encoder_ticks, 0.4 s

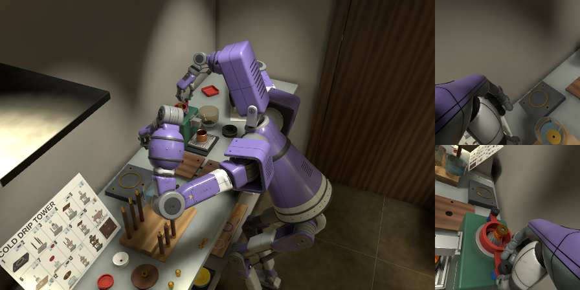R joints 128 61 -92 72 120 -70 -51, 583 -333 218, 0 0 -100, 53 85 0, 25, tips 15 27 124, 23 67 126, 6 67 125, -10 41 66. L joints 109 59 -24 125 85 -115 44, 418 250 385, 0 0 -100, -99 15 0, 43, tips 15 -18 124, 24 -75 126, 6 -76 125, -10 -40 66. Torso joints 366. Base. Camera -230 1179 1313, 30 -71 -64, -92 -39 1
3505,2743,997,2862,3412,1251,1464,25,15,27,124,23,67,126,6,67,125,-10,41,66,3283,2724,1769,3467,3015,740,2552,43,15,-18,124,24,-75,126,6,-76,125,-10,-40,66,366,0,0,2048

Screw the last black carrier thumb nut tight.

3472,2619,1046,2629,3475,1023,1131,14,15,32,124,23,61,126,6,62,125,-10,41,65,3284,2724,1769,3467,3015,740,2552,42,15,-19,124,24,-75,126,6,-76,125,-10,-40,66,366,0,0,2048
